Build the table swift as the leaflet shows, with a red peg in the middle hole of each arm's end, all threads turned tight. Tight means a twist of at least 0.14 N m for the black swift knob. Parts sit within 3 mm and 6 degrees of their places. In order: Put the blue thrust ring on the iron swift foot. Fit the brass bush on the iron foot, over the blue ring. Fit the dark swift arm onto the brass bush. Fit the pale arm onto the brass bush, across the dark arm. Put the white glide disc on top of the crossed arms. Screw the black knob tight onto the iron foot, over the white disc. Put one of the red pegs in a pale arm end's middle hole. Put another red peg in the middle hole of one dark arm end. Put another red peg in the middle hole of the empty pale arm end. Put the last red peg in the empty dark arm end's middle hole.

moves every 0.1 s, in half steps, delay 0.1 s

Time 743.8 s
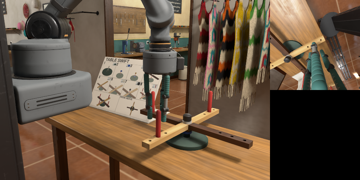C514 R518560425500600500449500414038e478441429

R471434543501488502500
R453472571500484500500
R439502588498480501500
R436510591498478501500
R439512588501478502500
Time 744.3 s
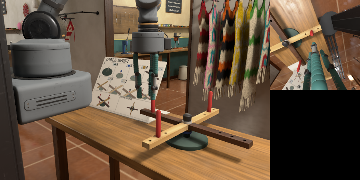C514 R507551442500600499461499408038e464435437

R439512588501478502500
R438512591501478502500
R438512591503480500500
R438512591503480500500
R439512588503478500500
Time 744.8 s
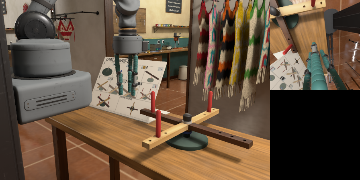C514 R490554466500600499480499402038e455437448

R439512588501478502500
R438512591501478502500
R438512591503478500500
R440512590503480500500
R439510588501480502500e468526546
